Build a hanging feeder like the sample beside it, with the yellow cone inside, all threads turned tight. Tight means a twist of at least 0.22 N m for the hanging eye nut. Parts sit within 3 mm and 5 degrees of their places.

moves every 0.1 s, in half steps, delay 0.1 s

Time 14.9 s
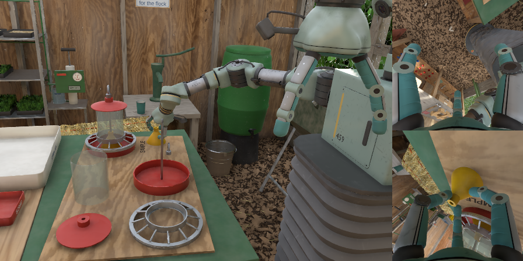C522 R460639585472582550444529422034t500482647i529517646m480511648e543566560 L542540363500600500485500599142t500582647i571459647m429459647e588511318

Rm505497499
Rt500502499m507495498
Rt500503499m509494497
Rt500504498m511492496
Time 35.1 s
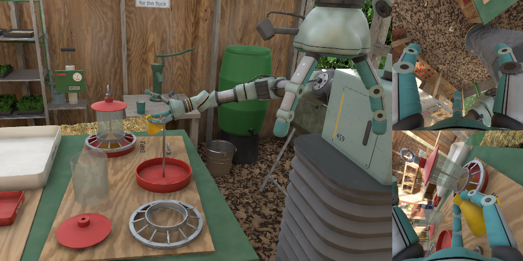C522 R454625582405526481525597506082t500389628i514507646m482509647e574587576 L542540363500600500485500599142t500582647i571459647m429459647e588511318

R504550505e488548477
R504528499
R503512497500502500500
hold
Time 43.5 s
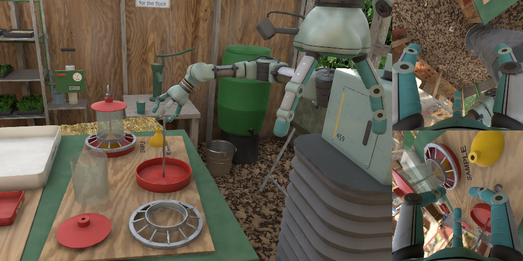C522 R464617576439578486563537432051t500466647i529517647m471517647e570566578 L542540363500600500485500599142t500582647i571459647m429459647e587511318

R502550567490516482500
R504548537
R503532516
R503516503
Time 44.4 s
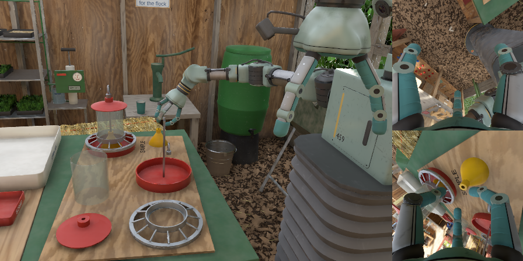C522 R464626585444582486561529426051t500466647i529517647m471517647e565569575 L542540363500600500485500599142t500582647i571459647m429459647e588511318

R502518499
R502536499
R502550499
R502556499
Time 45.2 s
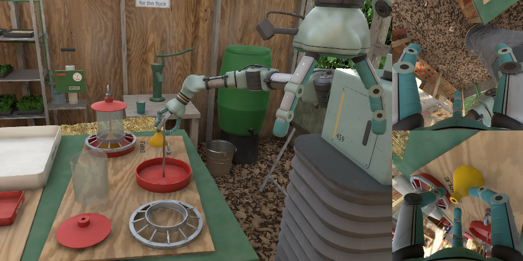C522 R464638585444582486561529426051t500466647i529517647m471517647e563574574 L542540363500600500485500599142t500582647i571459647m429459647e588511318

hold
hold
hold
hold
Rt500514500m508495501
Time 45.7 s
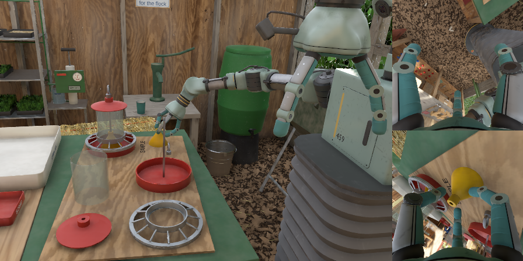C522 R464640585444582486561529426051t500466647i529517647m471517647e563574574 L542540363500600500485500599142t500582647i571459647m429459647e588511318

hold
Rt500514500m509495501
Rm509495499
Rm507496499
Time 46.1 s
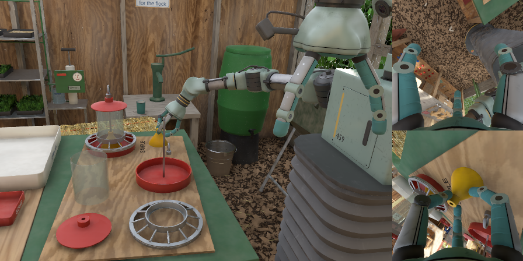C522 R464640585444582486561529426034t500482647i529517647m480511648e563574574 L542540363500600500485500599142t500582647i571459647m429459647e588511318

Rm505497499
Rt500502499m507496498
Rm509494497
Rt500504498m511493496
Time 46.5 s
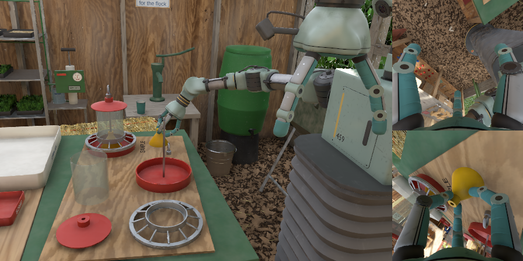C522 R464639585444582486561529426031t500481647i529517647m484510647e563574574 L542540363500600500485500599142t500582647i571459647m429459647e588511318

Rt500505497m511492495
Rt500507496m509492494
Rt500509496
hold
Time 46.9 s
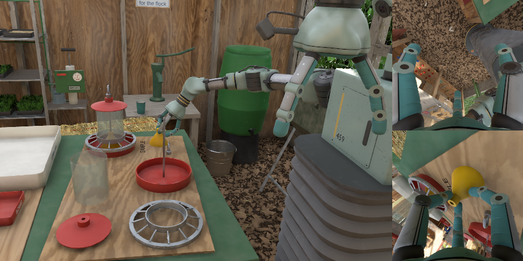C522 R464639585444582486561529426030t500481647i529517647m487509646e563574574 L542540363500600500485500599142t500582647i571459647m429459647e588511318

hold
R502478499
R502456495
R504418480503490497500
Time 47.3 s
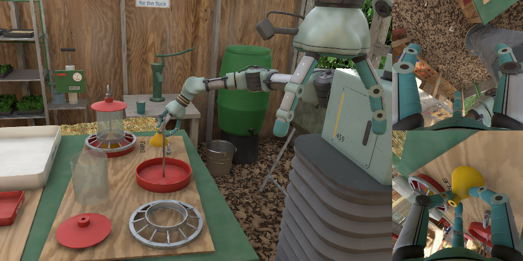C522 R464638585444582486561529426029t500481647i529517647m488511646e563574574 L542540363500600500485500599142t500582647i571459647m429459647e588511318

R507386459504480494500
R513366432507464491500
R515360410509452489500
R516360393510442486500e470454487
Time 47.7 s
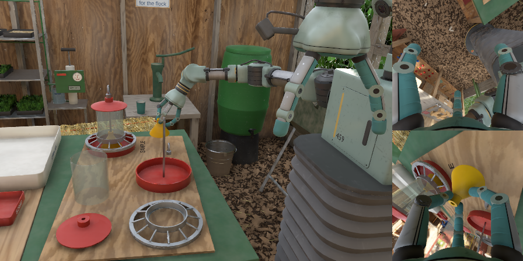C522 R465621577450584480572528436029t500482646i529517647m488511646e564568575 L542540363500600500485500599142t500582647i571459647m429459647e588511318

R518362386508438487500
R516362382507434489500
R518364380503432490500
R518364382502432493500
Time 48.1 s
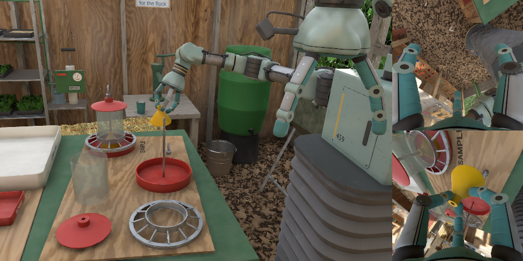C522 R467601559463588469590525464029t500482646i529517647m488511646e558561572 L542540363500600500485500599142t500582647i571459647m429459647e588511318

R520366379498432494500
R520366379495432498500
R520374373493430498500
R521396364490428501500
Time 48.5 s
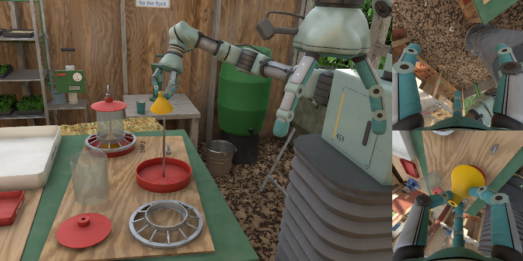C522 R470581541478588457597523498029t500482646i529517647m488511646e549554565 L542540363500600500485500599142t500582647i571459647m429459647e588511318

R521426353487426505500e437464439
R522470355485432505500e451490451
R521506366485442505500
R517528401487460505500
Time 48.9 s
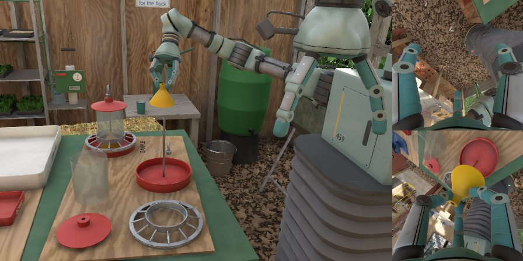C522 R472573519494584447592526531029t500482646i529517647m488511646e541550558 L542540363500600500485500599142t500582647i571459647m429459647e588511318

R512534437491474503500
R508524468
hold
hold
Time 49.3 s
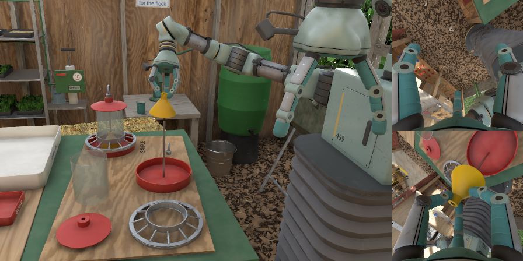C522 R474578511499582443587529540029t500482646i529517647m488511646e539554557 L542540363500600500485500599142t500582647i571459647m429459647e588511318

hold
hold
hold
hold
hold
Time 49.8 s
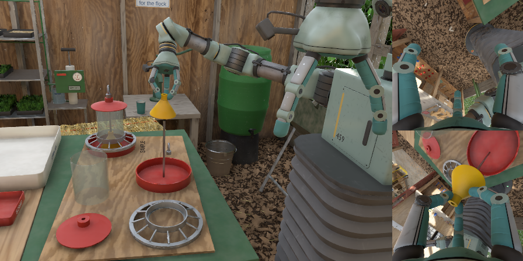C522 R474578511499582443587529540029t500482646i529517647m488511646e539554557 L542540363500600500485500599142t500582647i571459647m429459647e588511318

R503498501
hold
hold
hold
R504498499
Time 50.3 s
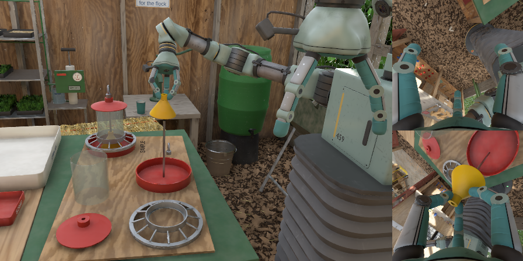C522 R474578511499582443587529540029t500482646i529517647m488511646e539554557 L542540363500600500485500599142t500582647i571459647m429459647e588511318

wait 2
R504498499499500498500
R504500499499500496500
R505502496497500492500
R505504496497500491500
R505504496497500491500
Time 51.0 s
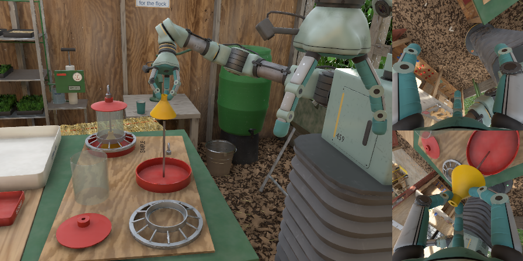C522 R474579511501581442588527540029t500482646i529517647m488511646e539554556 L542540363500600500485500599142t500582647i571459647m429459647e588511318

R503504497
hold
R504500499
hold
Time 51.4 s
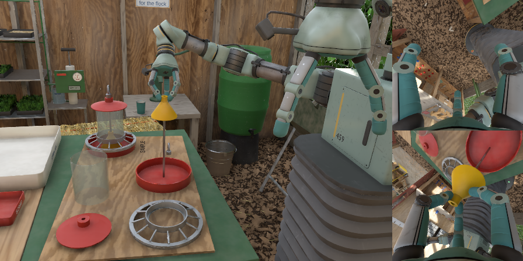C522 R474580511504581441589524539029t500482646i529517647m488511646e538554555 L542540363500600500485500599142t500582647i571459647m429459647e588511318

hold
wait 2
R504500499
R504504499
R504506499
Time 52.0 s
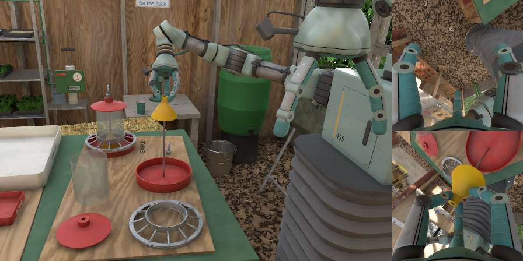C522 R474580511504581441589524539029t500482646i529517647m488511646e538555556 L542540363500600500485500599142t500582647i571459647m429459647e588511318

R504508499
R504508499
R504510499
R504510499
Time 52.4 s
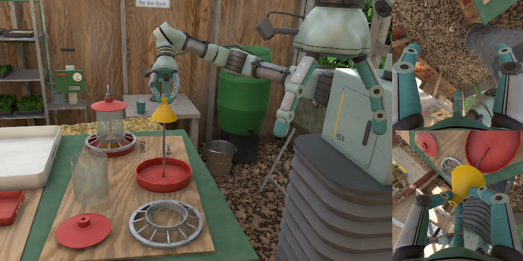C522 R474582511504581441589524539029t500482646i529517647m488511646e539556556 L542540363500600500485500599142t500582647i571459647m429459647e588511318

R502508499
R502504499
hold
R504498499
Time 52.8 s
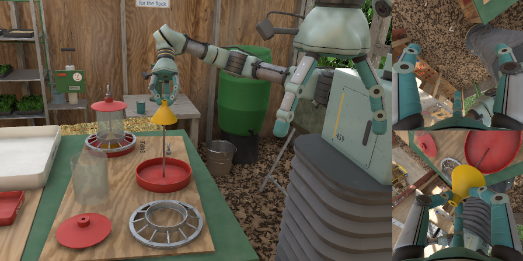C522 R474583511504581441589524539029t500482646i529517647m488511646e539557556 L542540363500600500485500599142t500582647i571459647m429459647e588511318

hold
hold
hold
R504500499
R504504499
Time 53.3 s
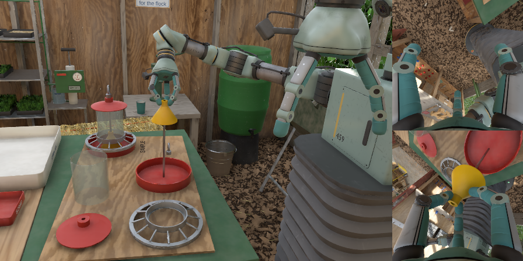C522 R474583511504581441589524539029t500482646i529517647m488511646e539557556 L542540363500600500485500599142t500582647i571459647m429459647e588511318

R504508499
R502510499
R502512499
R502512499
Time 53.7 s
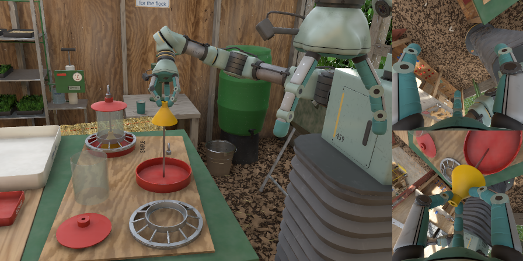C522 R474585511504581441589524539029t500482646i529517647m488511646e539558556 L542540363500600500485500599142t500582647i571459647m429459647e588511318

R504512499
R504512499
R504512499
R504512499
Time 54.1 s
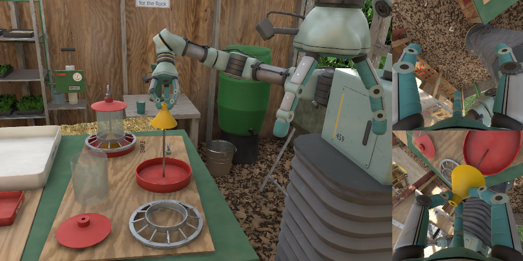C522 R474587511504581441589524539029t500482646i529517647m488511646e539559557 L542540363500600500485500599142t500582647i571459647m429459647e588511318

R502512499
R502512499
R502512499
R504512499
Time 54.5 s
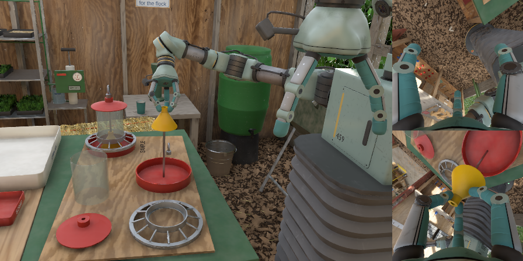C522 R474590511504581441589524539029t500482646i529517647m488511646e539560557 L542540363500600500485500599142t500582647i571459647m429459647e588511318

R504512499
R504512499
R504512499
R504512499
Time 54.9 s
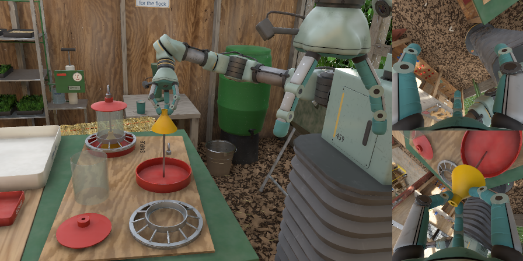C522 R474592511504581441589524539029t500482646i529517647m488511646e540562557 L542540363500600500485500599142t500582647i571459647m429459647e588511318

R504512499
R504512499
R504512499
R502510499
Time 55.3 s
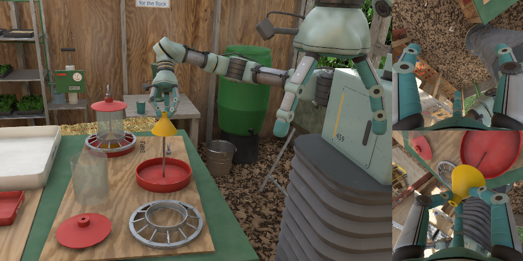C522 R474594511504581441589524539029t500482646i529517647m488511646e540563558 L542540363500600500485500599142t500582647i571459647m429459647e588511318

R502508499
hold
hold
hold
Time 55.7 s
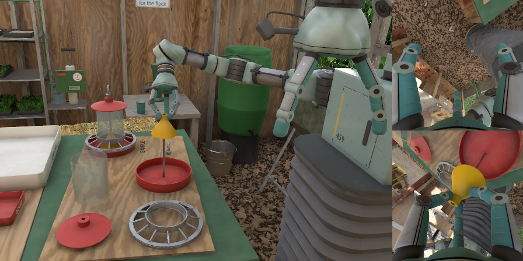C522 R474596511504581441589524539029t500482646i529517647m488511646e540564558 L542540363500600500485500599142t500582647i571459647m429459647e588511318

R504498499
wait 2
R504508499
R504524499
R504550499
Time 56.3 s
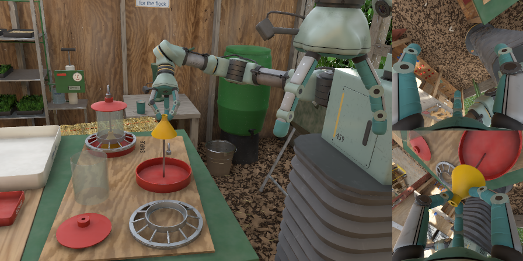C522 R474597511504581441589524539029t500482646i529517647m488511646e540564558 L542540363500600500485500599142t500582647i571459647m429459647e588511318

R502574499
R502594499e499564492
R502606499e498574488
R504612499e501584485
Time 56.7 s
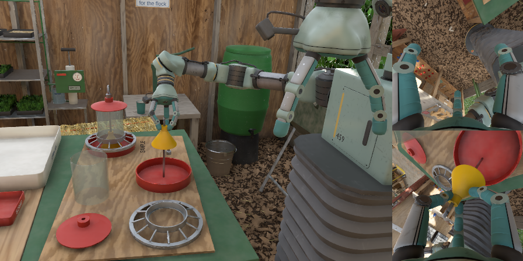C522 R474610511504581441589524539029t500482646i529517647m488511646e541572558 L542540363500600500485500599142t500582647i571459647m429459647e588511318

R504614499e502580482
R504608499e502576480
R504600499e500572477
R504586499
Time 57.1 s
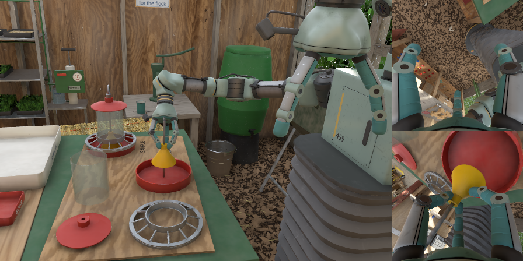C522 R474627511504581441589524539029t500482646i529517647m488511646e542584556 L542540363500600500485500599142t500582647i571459647m429459647e588511318

R504572499
R504552499
R504536499
R502518499
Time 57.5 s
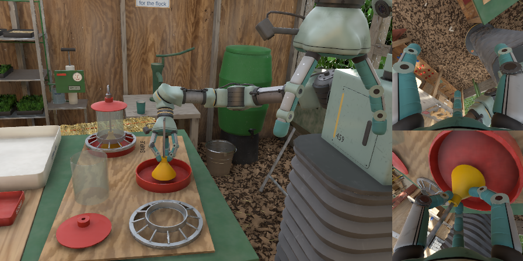C522 R474637511504581441589524539029t500482646i529517647m488511646e542590554 L542540363500600500485500599142t500582647i571459647m429459647e588511318

R502510499
hold
hold
hold
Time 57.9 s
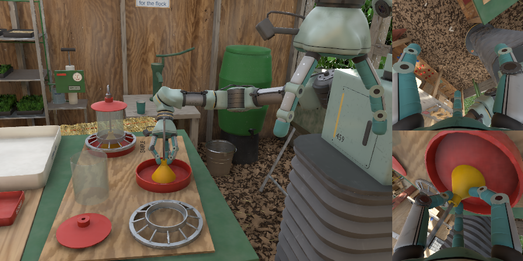C522 R474639511504581441589524539029t500482646i529517647m488511646e542590553 L542540363500600500485500599142t500582647i571459647m429459647e588511318

Rt500501500m497498501
R503494501m499499500
R502480512t500499500m500501500
R502462523t500498499i502501500m499501499
R499432545t500497499i504502500m498501499e492476503
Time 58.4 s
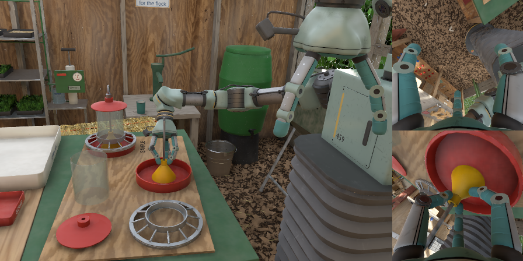C522 R474638511504581441589524539032t500480647i529517647m487512646e542589554 L542540363500600500485500599142t500582647i571459647m429459647e588511318

R499412559t500496500i505503500m496501500
R498408562t500487500i508505500m486506501
R499420553i505503500m487505501e487468498
R499446534i501501500m489503501
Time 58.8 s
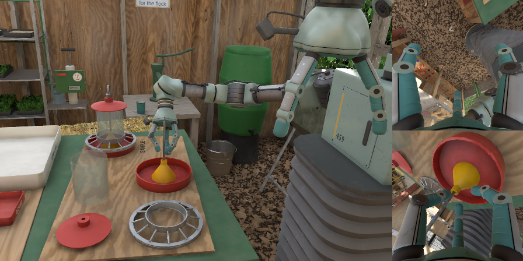C522 R473626520504581441589524539048t500471647i535520647m479515646e542584556 L542540363500600500485500599142t500582647i571459647m429459647e588511318

Ri497498500
R502486506i495497500
Ri494497500
hold
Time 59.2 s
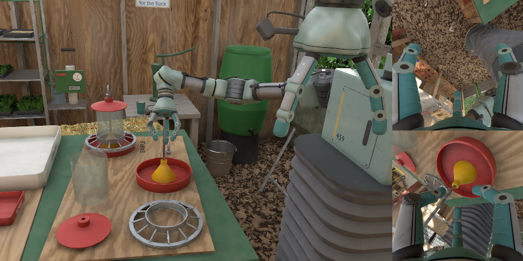C522 R473621523504581441589524539054t500466646i533519647m471517647e541583555 L542540363500600500485500599142t500582647i571459647m429459647e588511318

hold
hold
Ri499499500
R501496497500504500500
R499494498501506497500
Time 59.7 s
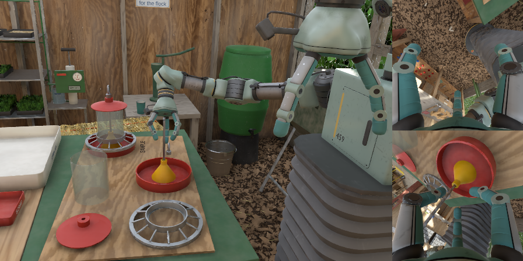C522 R473621523504581441589524539052t500466646i529517647m471517647e541583555 L542540363500600500485500599142t500582647i571459647m429459647e588511318

R497492497501510497500
R492488496503514497500
R490486495503520497500
R488484496504526494500
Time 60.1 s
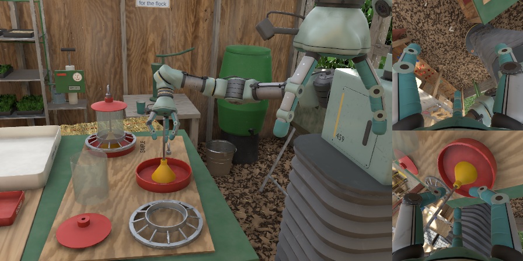C522 R472620523501581442591522534052t500466646i529517647m471517647e541582555 L542540363500600500485500599142t500582647i571459647m429459647e588511318

R486482496504530494500
R484478495504534494500
R479474495502538495500
R477470493502542493500
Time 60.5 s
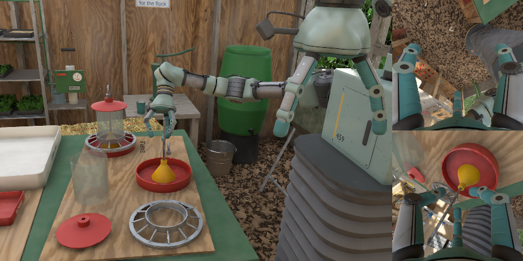C522 R469618522494583444597519518052t500466646i529517647m471517647e542581556 L542540363500600500485500599142t500582647i571459647m429459647e588511318

R472468493500546494500e502482506
R470466493500550494500e503478508
R468462492499554496500e506478511
R468460492495558498500e504482511
